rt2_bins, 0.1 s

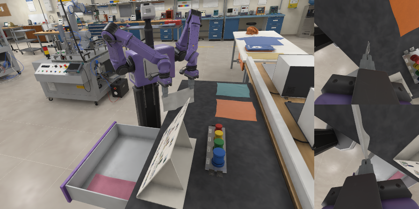R 392 -81 972, 0 0 -100, 100 0 0, 2. L 393 122 972, 0 0 -100, 100 0 0, 2. Base. Camera 1307 -582 1502, -78 38 -50, 47 88 -7

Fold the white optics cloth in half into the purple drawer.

0 128 128 128 128 128 128 254 128 128 128 128 128 128 255 128 128 115
